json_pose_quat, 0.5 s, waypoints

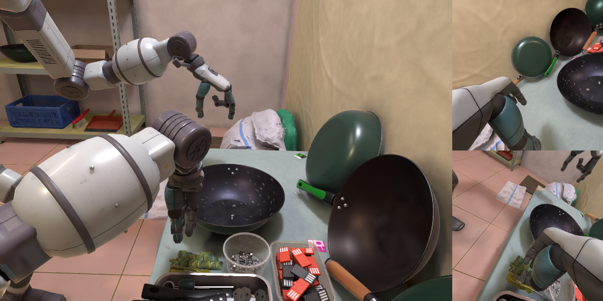R 581 -40 111, -2 -31 -95, 6 95 -31, 17, tips 22 40 153, 30 77 154, 6 76 154. L 611 442 220, 0 1 -100, -100 -1 0, 57, tips 21 -5 153, 21 -110 154, 9 -54 92. Camera 706 -559 575, -5 89 -44, 100 7 3
{"right": {"position": [0.581, -0.040, 0.111], "rotation": [0.006, -0.034, -0.987, 0.157], "gripper": 0.017, "thumb": [0.022, 0.040, 0.153], "index": [0.030, 0.077, 0.154], "middle": [0.006, 0.076, 0.154]}, "left": {"position": [0.611, 0.442, 0.220], "rotation": [0.002, -0.709, 0.705, 0.003], "gripper": 0.057, "thumb": [0.021, -0.005, 0.153], "index": [0.021, -0.110, 0.154], "middle": [0.009, -0.054, 0.092]}}

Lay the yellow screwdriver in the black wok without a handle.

{"right": {"position": [0.577, -0.062, 0.034], "rotation": [0.006, -0.032, -0.987, 0.157], "thumb": [0.022, 0.039, 0.154], "index": [0.030, 0.077, 0.155], "middle": [0.006, 0.077, 0.154]}, "left": {"gripper": 0.056, "index": [0.021, -0.111, 0.154]}}
